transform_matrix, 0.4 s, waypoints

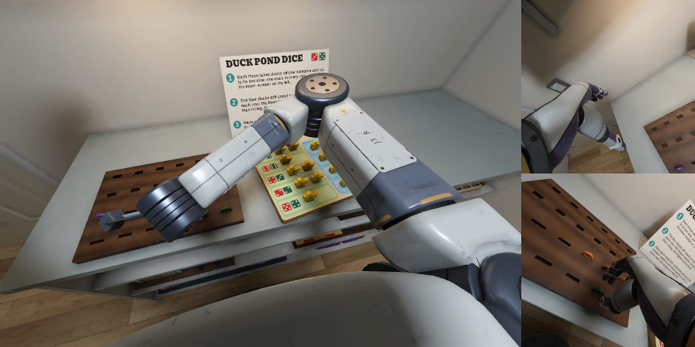R 375 89 862, 0 0 -100, 100 0 0, 29, tips 15 25 124, 24 69 125, 7 69 125, -10 41 66, -21 39 59. L 607 381 1218, 0 0 -100, -100 0 0, 96, tips 15 12 123, 21 -106 124, 4 -106 125, -13 -107 122, -28 -104 102. Base. Head -15 51. Camera 123 -19 1285, 61 -16 -78, -25 -97 0
right matrix: -0.005 1.000 0.004 0.375 1.000 0.005 0.002 0.089 0.002 0.004 -1.000 0.862; gripper: 0.029; thumb: 0.015 0.025 0.124; index: 0.024 0.069 0.125; middle: 0.007 0.069 0.125; ring: -0.010 0.041 0.066; little: -0.021 0.039 0.059
left matrix: 0.000 -1.000 0.000 0.607 -1.000 0.000 0.000 0.381 0.000 0.000 -1.000 1.218; gripper: 0.096; thumb: 0.015 0.012 0.123; index: 0.021 -0.106 0.124; middle: 0.004 -0.106 0.125; ring: -0.013 -0.107 0.122; little: -0.028 -0.104 0.102
base: 0.000 0.000 0.000
head: -0.255 0.893

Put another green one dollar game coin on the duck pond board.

right matrix: -0.005 1.000 0.004 0.375 1.000 0.005 0.002 0.089 0.002 0.004 -1.000 0.839; gripper: 0.015; thumb: 0.015 0.032 0.124; index: 0.024 0.062 0.125; middle: 0.006 0.060 0.125; little: -0.021 0.039 0.060
left matrix: 0.000 -1.000 0.000 0.607 -1.000 0.000 0.000 0.380 0.000 0.000 -1.000 1.218
